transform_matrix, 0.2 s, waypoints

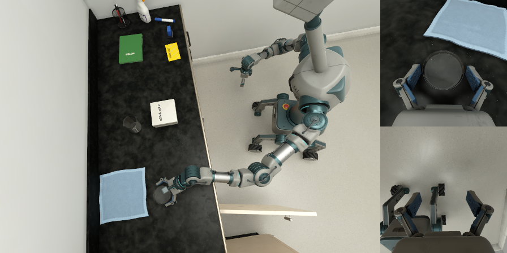R 429 -219 422, 0 0 -100, 0 -100 0, 96. L 793 663 730, 65 49 -58, 60 -80 -1, 96. Base. Camera 581 619 1762, 12 -30 -95, -98 -17 -8
right matrix: 1.000 0.000 0.000 0.429 0.000 -1.000 -0.003 -0.219 0.000 0.003 -1.000 0.422; gripper: 0.096
left matrix: 0.466 0.599 0.651 0.793 0.342 -0.800 0.492 0.663 0.816 -0.007 -0.578 0.730; gripper: 0.096
base: 0.000 0.000 0.000

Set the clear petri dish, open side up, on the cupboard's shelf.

right matrix: 1.000 0.000 -0.001 0.429 0.000 -1.000 0.001 -0.219 -0.001 -0.001 -1.000 0.421
left matrix: 0.466 0.596 0.654 0.803 0.340 -0.803 0.489 0.670 0.817 -0.006 -0.576 0.727
base: 0.000 -0.001 0.000
